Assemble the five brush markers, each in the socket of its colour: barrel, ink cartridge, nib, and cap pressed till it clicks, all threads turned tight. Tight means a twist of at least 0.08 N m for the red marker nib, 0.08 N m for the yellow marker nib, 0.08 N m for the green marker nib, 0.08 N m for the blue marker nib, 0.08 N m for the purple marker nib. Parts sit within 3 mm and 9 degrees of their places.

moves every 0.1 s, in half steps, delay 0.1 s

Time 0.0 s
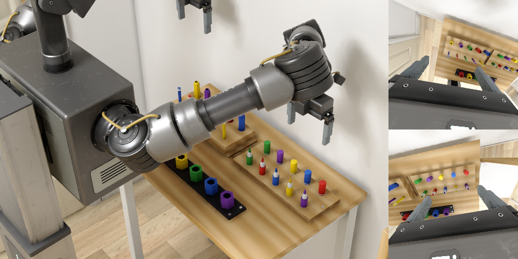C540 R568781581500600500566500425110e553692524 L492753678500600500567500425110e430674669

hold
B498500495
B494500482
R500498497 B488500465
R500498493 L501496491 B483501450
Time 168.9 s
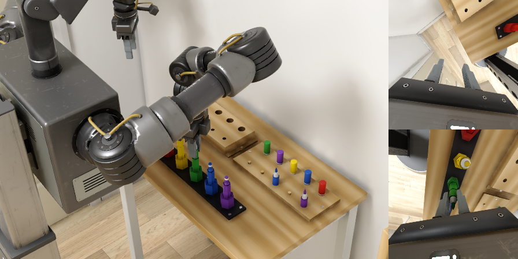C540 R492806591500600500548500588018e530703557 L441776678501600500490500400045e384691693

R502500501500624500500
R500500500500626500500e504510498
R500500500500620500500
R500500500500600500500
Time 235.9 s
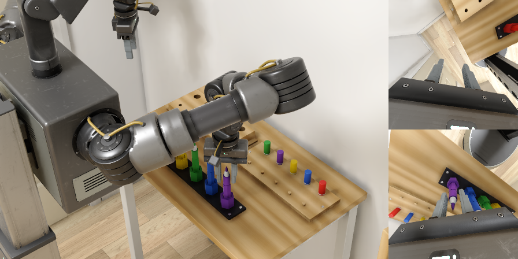C540 R513807563500600500400500501028e545701525 L441776678500600500490500400045e384691693

R500500500500376500500
R500498500500382500500
R500498500500402500500
R501500498500426500483e497496501
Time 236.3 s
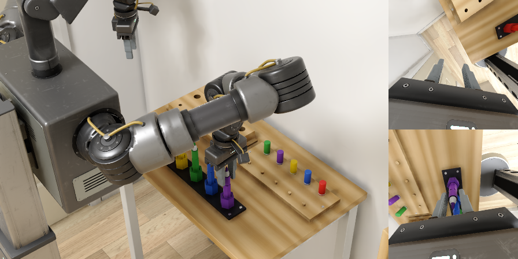C540 R513806563500600500434500424028e545701526 L441776678500600500490500400045e384691693

R501500498500458500500
R500500500
hold
R498500499500506500500
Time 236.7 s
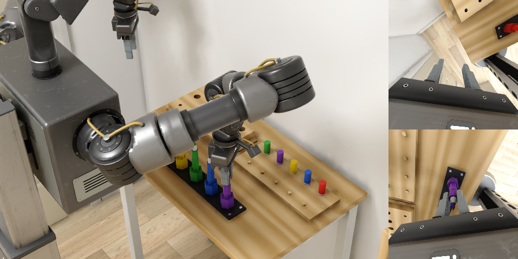C540 R513806563500600500465500407018e545701526 L441776678500600500490500400045e384691693

R498500499500526500500
R500500500500550500500
R500500500500582500500
R500500500502608501500e502502497
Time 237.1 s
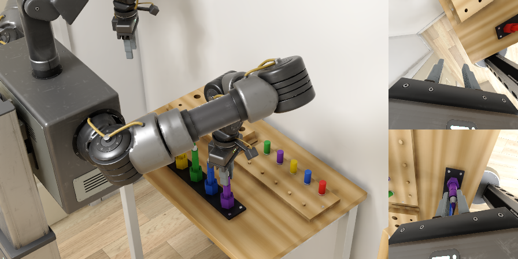C540 R513806563500600500448500414018e545701526 L441776678500600500490500400045e384691693

R500500500502620501500
R500500500500624500500
R500500500500624500500e500502500
R500500500500626500500
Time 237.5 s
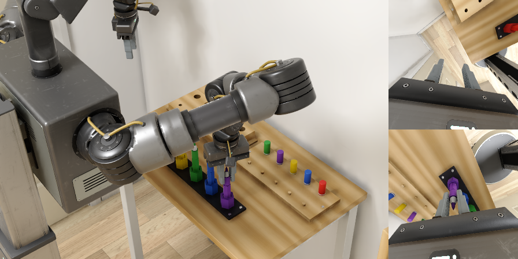C540 R513807563500600500403500478018e546702525 L441776678500600500490500400045e384691693

R500500500500624500500e496498502
R500500500500624500500
R500500500501624498500
R500500500500624500500
